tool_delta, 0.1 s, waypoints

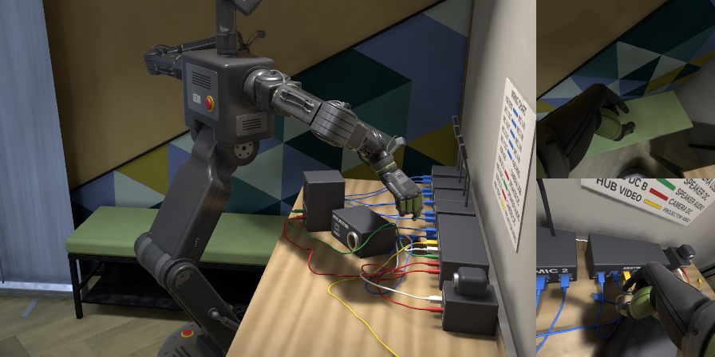R 389 698 1588, 13 99 11, 66 0 -75, 13, tips 15 27 124, 15 66 125, 6 43 75, -10 40 66, -22 39 60. L -9 502 2402, 50 84 -23, -8 -22 -97, 10, tips 15 -29 124, 15 -64 126, 6 -44 74, -10 -41 66, -21 -39 60. Base. Camera 794, 0 35 94, 100 0 0

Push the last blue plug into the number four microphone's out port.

R505500511496500476499t500500500i500500500m500500500l500500500 L500501500500500499499t500500500i500500500m499500500r500500500l500500500 B500500500
